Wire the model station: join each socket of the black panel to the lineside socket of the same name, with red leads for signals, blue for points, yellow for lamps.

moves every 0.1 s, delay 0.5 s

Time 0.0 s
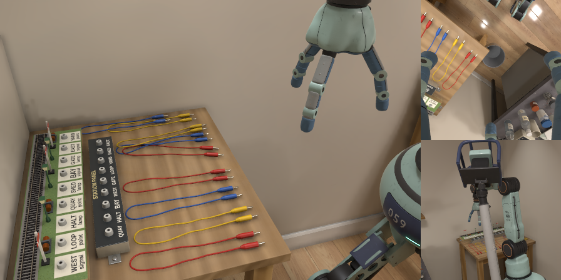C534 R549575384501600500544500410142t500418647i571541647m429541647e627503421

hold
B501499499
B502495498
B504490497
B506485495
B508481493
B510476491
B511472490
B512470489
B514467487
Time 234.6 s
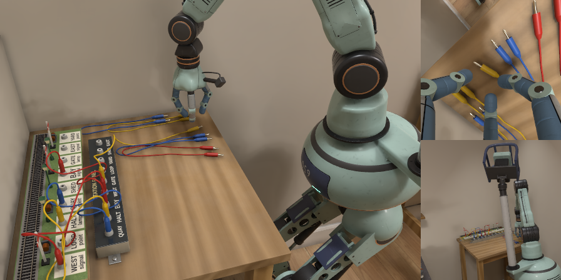C534 R489641489503600502420504440031t500465647i516509647m484509647e544515471

R500510500500501500500
R499519501500503500500
R498520501500503499500
R499517500500503500500
R500514500
R500511500
R500508500
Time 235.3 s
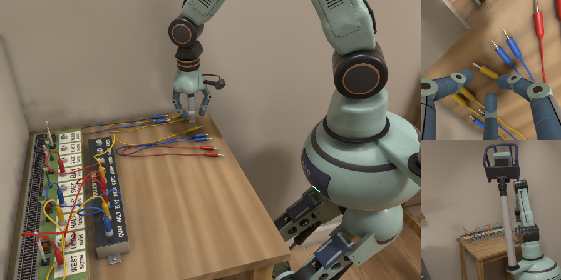C534 R489644489503600502419504441030t500466647i515509647m485509647e543516472

R500505500
R500504500
R500505500t500501500
hold
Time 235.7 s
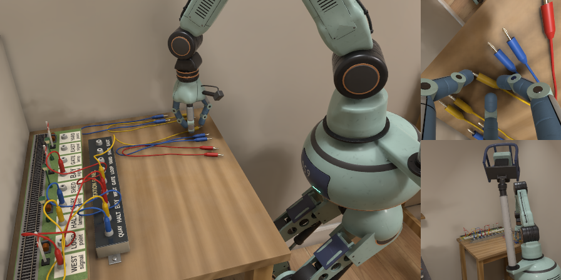C534 R489651489504600502417504444030t500466647i515509647m485509647e537519473

hold
hold
Ri498500500m501500500
hold
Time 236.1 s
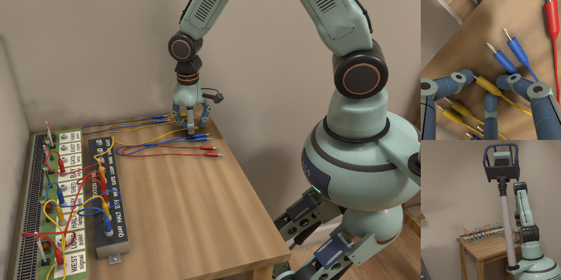C534 R489652489503600502417504444030t500466646i515508646m485509646e536520473

Rt500499500i499501500m501501500
Ri500501501
Ri501501501m500501501
hold
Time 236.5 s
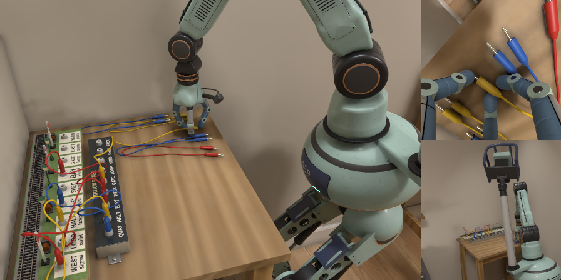C534 R489653489503600502417504444029t500467646i515508646m485508646e536520473

hold
hold
hold
hold
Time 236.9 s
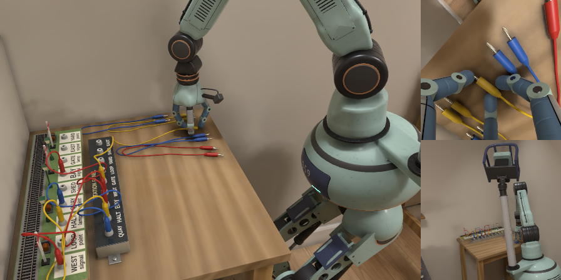C534 R489653489503600502417504444028t500467646i514508646m485508646e536520473

hold
hold
Ri499500500m501500500
hold
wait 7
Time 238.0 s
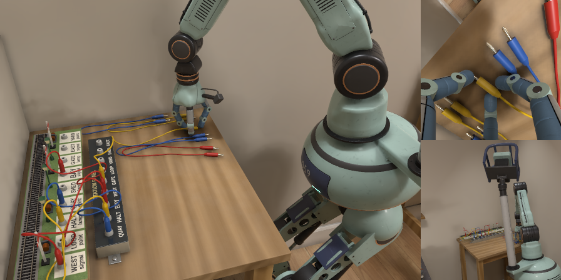C534 R489653489503600502417504444027t500467646i514507646m486508646e536520473

R500503499504500492500
R500503499508500485500
R499503498510500484500
R499503499511500484500i501500501m499500501
R500503499512500483500i502500501
R500503499511500483500m497501501
R499503499511500483500i502500501
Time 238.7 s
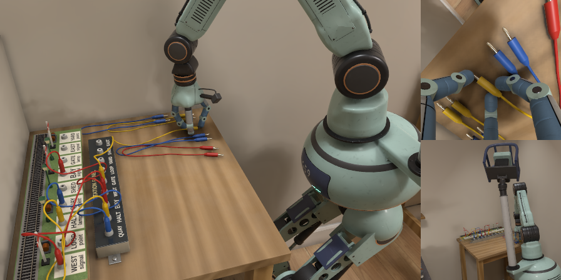C534 R489653489508600505418509444027t500466646i513508646m486508646e534521473

R499503499511500483500i501501501m498501501
R499503499511500483500
R500503500511500484500m499502501
R500503500507500490500
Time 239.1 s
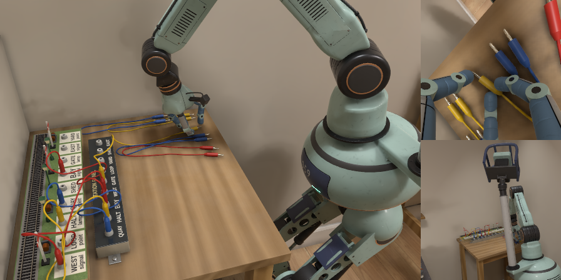C534 R488652489533592522424540448025t500466646i512507645m487507645e526529469

Ri500501500
hold
hold
Rt500504500i498500502m502501502
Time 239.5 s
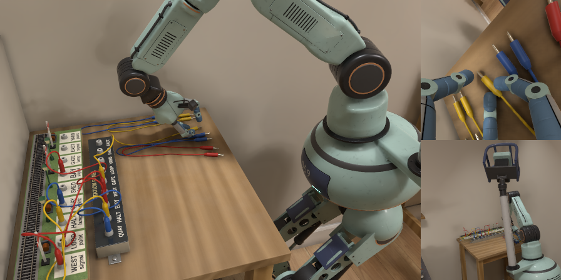C534 R488652489554576536437565457025t500466646i512506645m487506645e515540465

R501501501
R502500501498500503500t500504500
R502500501496500506500t500504500i502503500m498504501
R503499502494500509500t500504500
R503498502493500511500t500504500i502503500
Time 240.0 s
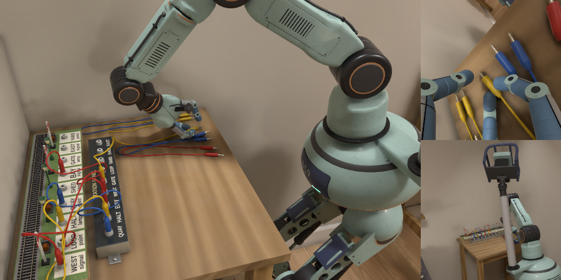C534 R488652489558571539441570460025t500466646i512505645m487506645e512545464

R503496502492500512500t500504500
R504494503491500512500t500504501m498502501
R505492504491500513500t500504500
R505490504491500514500t500505500
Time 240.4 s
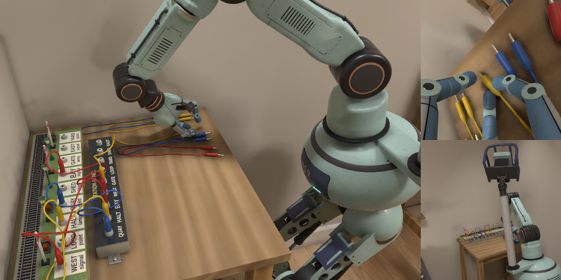C534 R488652489555575537438566458020t500471646i511504646m488505646e514542465

R504489503490500514500t500506500
R504487503490500514500t500505500
R504486502490500515500t500505500
R502487502491500514500t500505500
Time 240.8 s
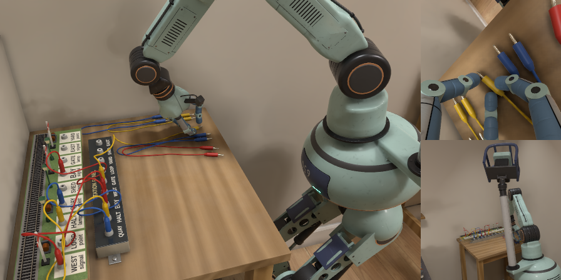C534 R489651490541587527428549451021t500476646i513507646m486508647e522532468

R501492502495500509500t500505500
R500497500498500503500t500505500
Rt500502499i497499499m504498499
Rt500505497i492496496m509495496
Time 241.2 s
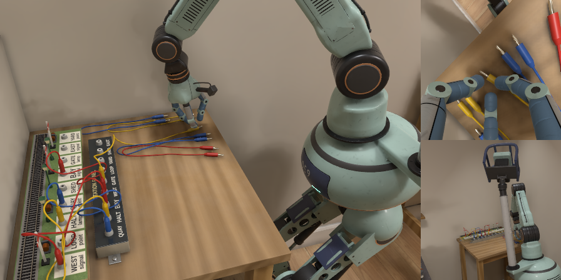C534 R491647491523596515421528446017t500481647i513507646m486508647e534521471

Rt500502500i496498500m504498500
Rt500501501m503498501
Rt500498501i503501501m498501501
Rt500504498i495497497m505497497
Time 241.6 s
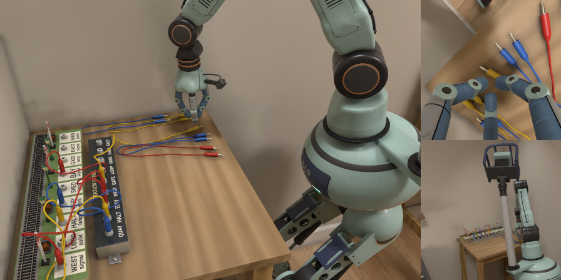C534 R491643491507600505418508444013t500488647i513507646m485508647e542516472

R498498499499500501500t500502499i497499499m503498498
R495493496498500503500t500509496i489494495m511494494
R494492495498500503500t500511494i487493492m513492492
R496496497t500504499i496497498m505497498
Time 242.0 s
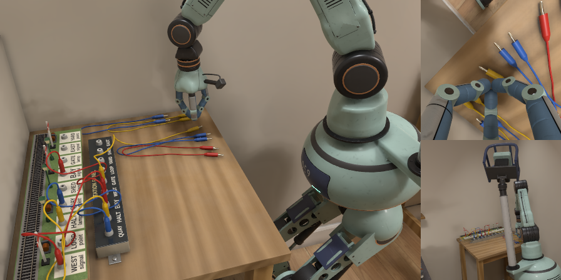C534 R491643491507600505418509444003t500491645i508505645m491505645e542516472

R498499499t500501500i500499500m501500500
hold
Rt500498501i502501502m499501502
Rt500493499i507504501m492504501
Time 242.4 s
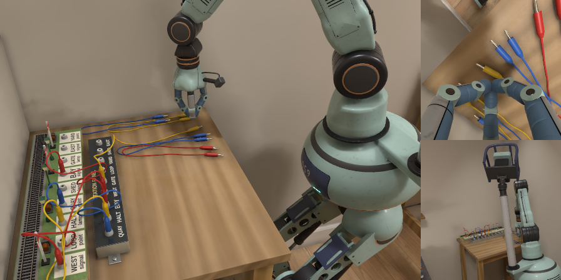C534 R490641490505600503418505444000t500493645i506504645m494504644e543515472

Rt500493499
Rt500493498i506504500
Rt500490500
Rt500488501
Rt500486501
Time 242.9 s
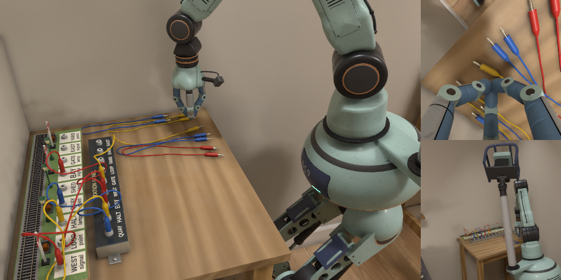C534 R489640489504600502417505444001t500492646i508504646m493505646e544515471

Rt500487501
hold
hold
hold
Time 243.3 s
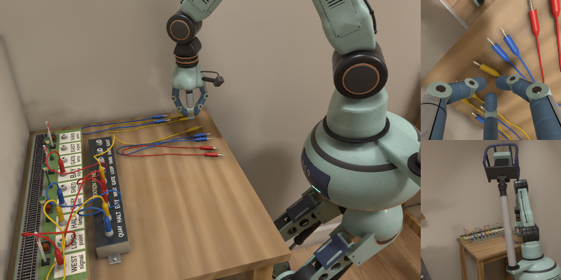C534 R489640489504600502417505444017t500483645i514508646m486508646e544515471

hold
R501509500
R501518500
R500520500
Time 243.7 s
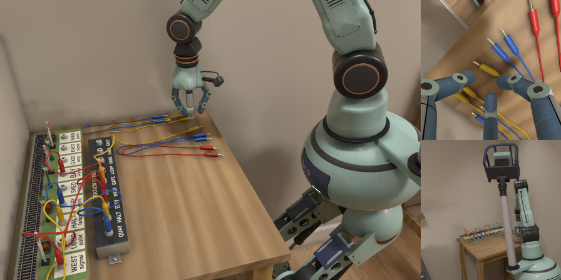C534 R489640489504600502417505444028t500469646i515509646m485508646e544515471

R500517500
R501514500
R501511500
R500508500
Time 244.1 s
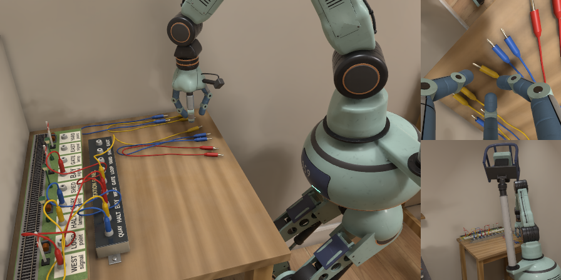C534 R489643489504600502417505444029t500466646i515509646m485508646e543516472

R500506500
R500504500
R500503500t500501500
Rt500501501
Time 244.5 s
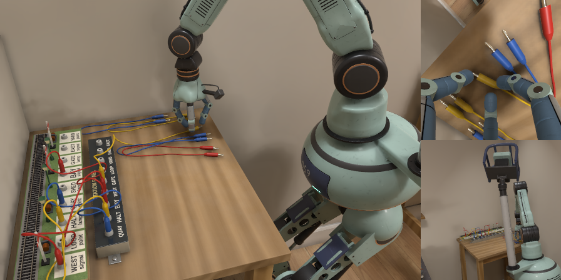C534 R489650489504600502417505444030t500466646i515509646m485508646e538519473

hold
Rm501500501
hold
Ri499499500m502500500
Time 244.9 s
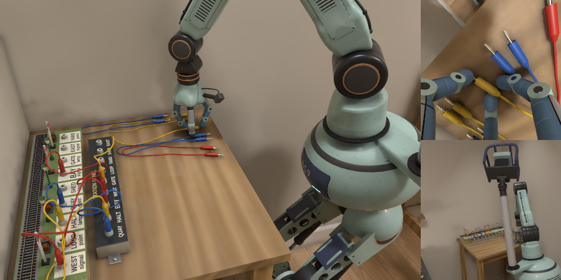C534 R489653489504600502417505444029t500466646i515509646m485508646e536520473

Rm501500500
hold
Ri499499500
Ri499499500
Rm500500501
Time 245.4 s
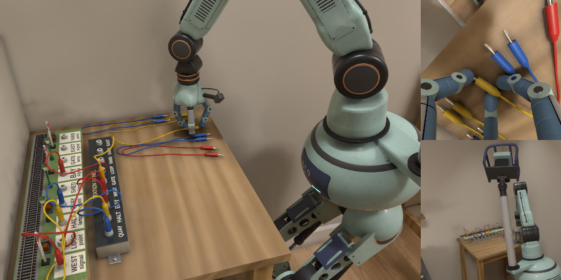C534 R489652489504600502417505444029t500466647i515509646m486508647e536520473

Ri499499500
Ri499499500m499500500
hold
Ri499500500m499501500
Ri499500500
hold
Ri499499500m499500501
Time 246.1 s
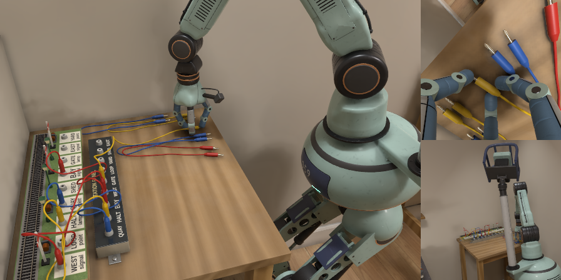C534 R489652489504600502417505444027t500466647i513507646m486508647e536520473

R500502500500500499500
R499501499504500494500
R498500498508500487500i499500500
R498500498510500484500i499500500m501500500
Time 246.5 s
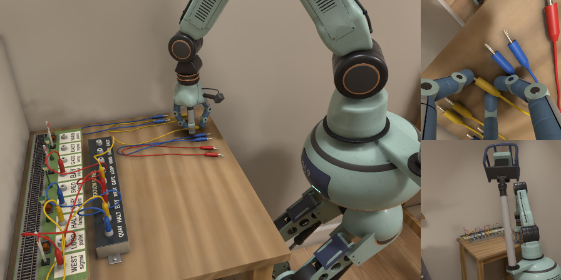C534 R489652489504600502417505444027t500466647i512507646m486508646e536520473

R498501499511500483500m501500500
R499501499511500484500
R499501499512500483500
R499502499512500483500
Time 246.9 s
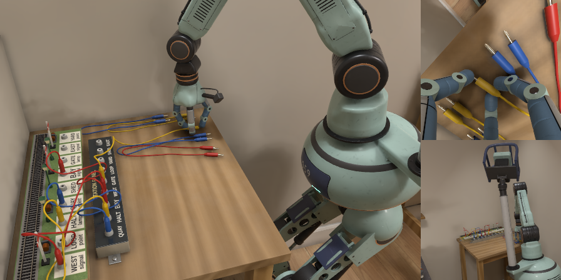C534 R489652489506600503418507444026t500466647i512506646m486509647e535521472

R498502498511500483500
R498502498511500483500
R499502499510500484500
R499501499506500491500
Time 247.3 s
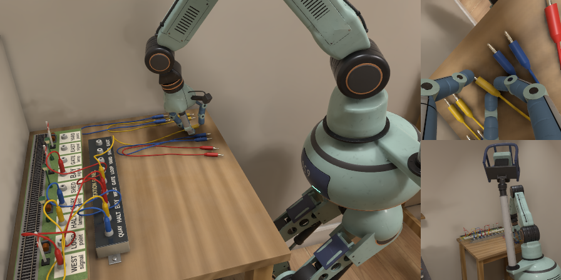C534 R489652489531593520423537447025t500467647i511506647m487508646e526528469

R500500500503500497500
hold
hold
R500501500
